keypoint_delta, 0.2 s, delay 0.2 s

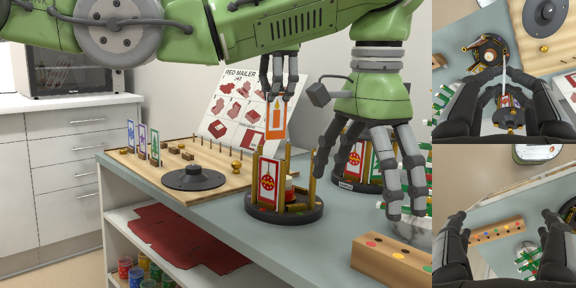R 195 177 471, 0 100 0, -33 0 94, 126, tips 18 -74 147, 18 74 147, -18 74 147, -18 -74 147. L 137 106 848, 0 100 0, -28 0 96, 0, tips 18 7 146, 18 -7 146, -18 -7 146, -18 7 147. Base. Camera 353, 0 25 97, 100 -1 0

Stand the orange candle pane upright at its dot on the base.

R500500500500500500500500500 L498570499503501502503501502t500487494i500519491m500519490r500479489 B500500500
